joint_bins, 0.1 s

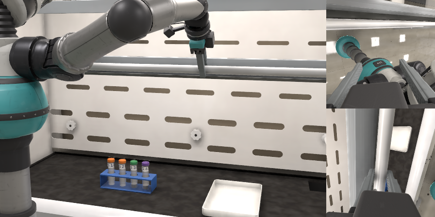R joints 62 131 -53 112 -59 58 -104, 275 -494 546, 63 0 -77, -77 0 -63, 25. L joints 152 63 -89 114 -23 93 -104, 182 111 701, 0 -52 -85, 5 -85 52, 80. Torso joints 460. Camera -904 -717 661, 94 28 -19, 28 -96 0

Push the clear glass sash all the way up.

122 126 144 118 132 140 129 3 128 128 128 128 128 128 128 255 128
